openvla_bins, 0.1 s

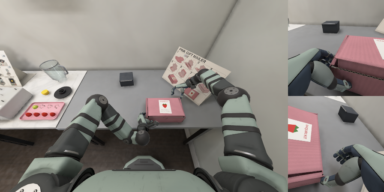R 248 -4 734, -17 87 46, -77 -41 49, 57, tips 12 4 105, 18 73 106, 3 72 105, -10 72 102. L 28 145 653, 53 6 85, 66 59 -46, 60, tips 13 -3 105, 17 -75 105, 3 -75 105, -11 -75 102. Base. Head 0 52. Camera 1451, 0 -61 -79

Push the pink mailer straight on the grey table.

120 131 120 135 131 126 153 129 127 128 128 126 128 128 125 128 128 125 128 128 128 128 128 128 128 182 128 128 128 128 128 128 128 128 128 128 128 128 128 128 128 128 128
